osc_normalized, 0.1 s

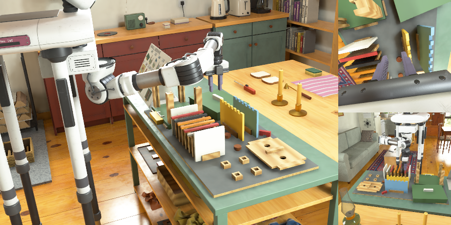R 740 128 212, -1 0 -100, 99 14 -1, 33. Base. Camera 236 -1453 807, 16 91 -39, 98 -21 -7

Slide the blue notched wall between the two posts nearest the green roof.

[0.121, -0.054, -0.039, 0.000, 0.000, 0.000, 0.41, 0.000, 0.000, 0.000]
